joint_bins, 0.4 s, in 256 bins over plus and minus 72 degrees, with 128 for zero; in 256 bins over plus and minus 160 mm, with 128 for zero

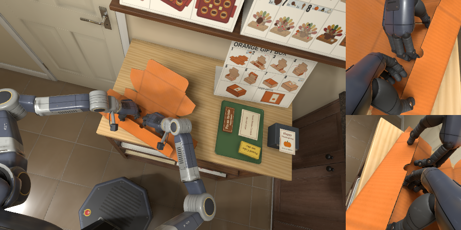R joints 24 58 -69 71 81 -71 -51, 516 -12 927, 1 2 -100, 6 100 2, 82, tips 16 -2 124, 21 94 125, 3 95 126, -12 95 122, -28 95 107. L joints 44 76 -93 96 70 -60 13, 496 109 961, -10 8 -99, -74 66 13, 42, tips 15 -19 124, 21 -76 125, 4 -76 125, -12 -76 122, -27 -79 109. Torso joints 633. Base. Camera 269 -149 1876, 35 9 -93, 47 -88 9

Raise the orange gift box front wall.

128 128 128 128 128 128 128 207 128 129 128 128 127 128 128 126 127 128 128 128 128 128 128 127 128 128 126 129 128 126 68 127 129 129 128 128 128 128 128 128 128 128 128 128 128 128 128 128 128 128
